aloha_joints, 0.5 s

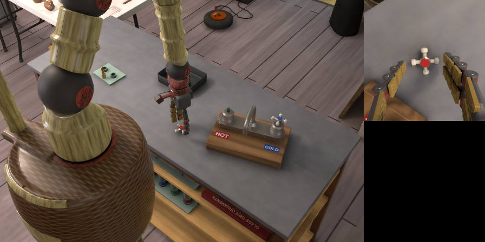R joints 2 33 51 89 -1 6 31, 478 -14 46, 1 0 -100, 53 85 0, 70. Torso joints 431. Base. Camera -399 -636 1178, 57 40 -72, 54 -84 -4
[0.032, 0.582, 0.883, 1.555, -0.016, 0.111, 0.543, 0.53, 0.431, 0.000, 0.000, 0.000]

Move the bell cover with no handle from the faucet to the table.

[0.148, 0.460, 0.791, 1.591, 0.006, 0.294, 0.954, 0.49, 0.431, 0.000, 0.000, 0.000]
